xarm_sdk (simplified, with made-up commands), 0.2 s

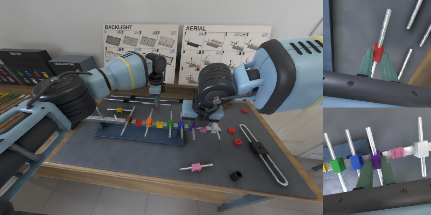R 484 -87 111, 27 0 -96, -1 -100 0, 17. L 653 77 66, 0 -1 -100, 100 -1 0, 17. Base. Camera 209 8 432, 74 8 -67, 10 -99 0
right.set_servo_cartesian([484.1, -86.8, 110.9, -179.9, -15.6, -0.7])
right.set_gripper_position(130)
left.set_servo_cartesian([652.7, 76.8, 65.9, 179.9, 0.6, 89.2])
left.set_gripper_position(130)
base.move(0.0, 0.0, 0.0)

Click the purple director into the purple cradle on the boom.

right.set_servo_cartesian([491.3, -87.3, 108.3, -180.1, -5.0, -0.6])
right.set_gripper_position(0)
left.set_servo_cartesian([653.0, 76.9, 65.7, 179.9, 0.6, 89.2])
left.set_gripper_position(0)
base.move(-0.1, -0.1, 0.0)
